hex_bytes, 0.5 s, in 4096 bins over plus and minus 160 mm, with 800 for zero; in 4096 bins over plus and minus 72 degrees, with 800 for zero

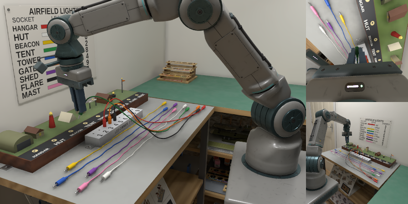R -211 282 804, 9 99 9, -74 1 67, 11. Base. Camera 426, 0 31 95, 100 0 0

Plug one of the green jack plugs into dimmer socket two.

522AA690A8405478B9FF0800800800
